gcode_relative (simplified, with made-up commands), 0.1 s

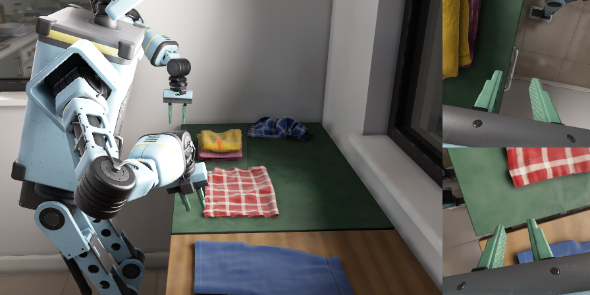R 308 -224 881, 23 22 -95, 97 -1 23, 31. L 236 399 912, -6 -13 -99, -100 0 6, 40. Base. Camera 324 -1400 1533, 4 92 -38, 100 -5 0

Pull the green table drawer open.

T2 G91 G1 X-11.6 Y6.1 Z-10.8 A0.3 B-1.8 C0.2 S39.5
